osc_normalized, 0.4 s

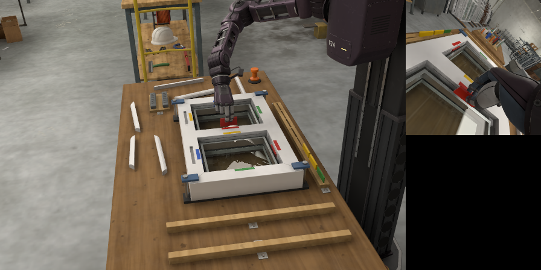R 459 -123 939, 2 5 -100, 26 96 6, 0, tips 13 32 104, 21 45 105, 5 45 106, -9 35 47, -18 35 43. Base. Camera 992 1082 1675, -29 -80 -52, -93 37 -5

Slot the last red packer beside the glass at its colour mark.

[0.011, 0.064, -0.064, 0.094, -0.038, -0.012, 1.00, 0.000, 0.000, 0.000, 0.000, 0.000, 0.000, 0.000, 0.000, 0.000, 0.000, 0.000, 0.000, 0.000, 0.000, 0.000, 0.000, 0.000, 0.000]
